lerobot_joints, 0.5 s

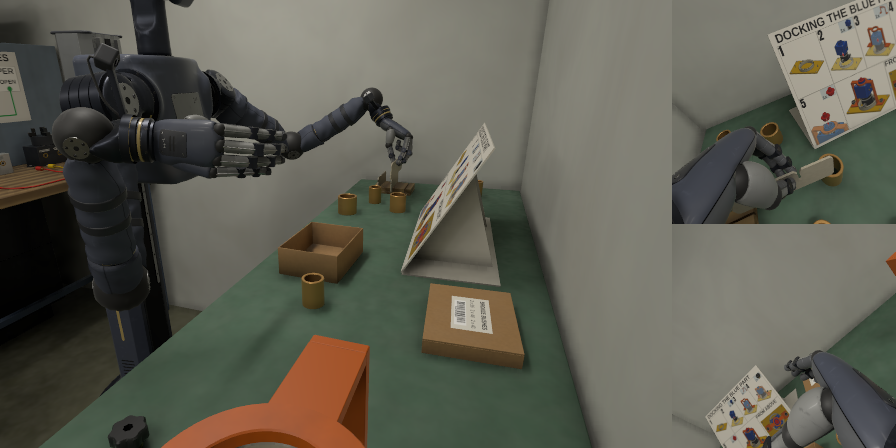R joints 8 16 57 142 78 -90 69, 393 -327 302, 54 84 -10, 84 -54 -5, 96, tips 15 -12 123, 21 106 124, 4 106 125, -13 107 122, -28 104 102. L joints 38 44 -6 88 65 -85 5, 595 356 135, -5 -34 -94, -99 16 -1, 0, tips 15 -39 124, 23 -53 125, 6 -53 125, -10 -42 56, -22 -42 51. Torso joints 617. Base. Camera 620 -928 385, -16 93 -34, 99 17 -1
{"right_j1.pos": 7.9, "right_j2.pos": 15.7, "right_j3.pos": 56.7, "right_j4.pos": 141.9, "right_j5.pos": 77.6, "right_j6.pos": -90.1, "right_j7.pos": 68.9, "right_grip.pos": 100, "right_thumb_x.pos": 14.9, "right_thumb_y.pos": -12.0, "right_thumb_z.pos": 123.1, "right_index_x.pos": 21.1, "right_index_y.pos": 105.6, "right_index_z.pos": 124.2, "right_middle_x.pos": 3.9, "right_middle_y.pos": 106.3, "right_middle_z.pos": 125.3, "right_ring_x.pos": -12.6, "right_ring_y.pos": 106.7, "right_ring_z.pos": 121.6, "right_little_x.pos": -28.2, "right_little_y.pos": 104.3, "right_little_z.pos": 102.2, "left_j1.pos": 37.8, "left_j2.pos": 43.7, "left_j3.pos": -5.7, "left_j4.pos": 87.6, "left_j5.pos": 65.3, "left_j6.pos": -85.0, "left_j7.pos": 5.0, "left_grip.pos": 0, "left_thumb_x.pos": 15.4, "left_thumb_y.pos": -39.0, "left_thumb_z.pos": 124.1, "left_index_x.pos": 23.4, "left_index_y.pos": -52.5, "left_index_z.pos": 125.4, "left_middle_x.pos": 6.5, "left_middle_y.pos": -52.8, "left_middle_z.pos": 125.1, "left_ring_x.pos": -10.1, "left_ring_y.pos": -42.3, "left_ring_z.pos": 56.2, "left_little_x.pos": -21.7, "left_little_y.pos": -41.5, "left_little_z.pos": 50.8, "t1.pos": 617.1, "forward.pos": 0.0, "left.pos": 0.0, "turn_left.pos": 0.0}

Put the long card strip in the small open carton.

{"right_j1.pos": 7.9, "right_j2.pos": 15.7, "right_j3.pos": 56.8, "right_j4.pos": 141.9, "right_j5.pos": 77.6, "right_j6.pos": -90.1, "right_j7.pos": 68.9, "right_grip.pos": 100, "right_thumb_x.pos": 14.9, "right_thumb_y.pos": -12.0, "right_thumb_z.pos": 123.1, "right_index_x.pos": 21.1, "right_index_y.pos": 105.6, "right_index_z.pos": 124.3, "right_middle_x.pos": 3.9, "right_middle_y.pos": 106.3, "right_middle_z.pos": 125.3, "right_ring_x.pos": -12.6, "right_ring_y.pos": 106.7, "right_ring_z.pos": 121.6, "right_little_x.pos": -28.2, "right_little_y.pos": 104.3, "right_little_z.pos": 102.2, "left_j1.pos": 35.3, "left_j2.pos": 37.8, "left_j3.pos": -12.2, "left_j4.pos": 107.1, "left_j5.pos": 57.1, "left_j6.pos": -87.6, "left_j7.pos": 24.4, "left_grip.pos": 0, "left_thumb_x.pos": 16.3, "left_thumb_y.pos": -49.1, "left_thumb_z.pos": 120.0, "left_index_x.pos": 22.4, "left_index_y.pos": -47.7, "left_index_z.pos": 123.1, "left_middle_x.pos": 5.8, "left_middle_y.pos": -48.9, "left_middle_z.pos": 123.0, "left_ring_x.pos": -10.1, "left_ring_y.pos": -42.8, "left_ring_z.pos": 55.7, "left_little_x.pos": -21.3, "left_little_y.pos": -41.5, "left_little_z.pos": 50.7, "t1.pos": 617.1, "forward.pos": 0.0, "left.pos": 0.0, "turn_left.pos": 0.0}
